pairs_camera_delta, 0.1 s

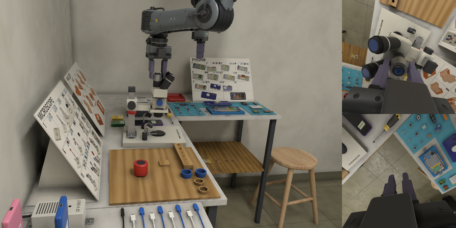R 144 -290 1507, -5 95 31, 34 -28 90, 17. L -57 -159 1255, -7 95 30, -94 4 -33, 41. Base. Camera 515, 5 -95 -31

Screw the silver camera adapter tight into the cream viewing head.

R: position x=+0 y=+0 z=+0 | L: position x=+0 y=+0 z=+0 rotation rx=+1.8 ry=-25.5 rz=-8.0 | base forward=+0 left=+0 turn_left=+0.0
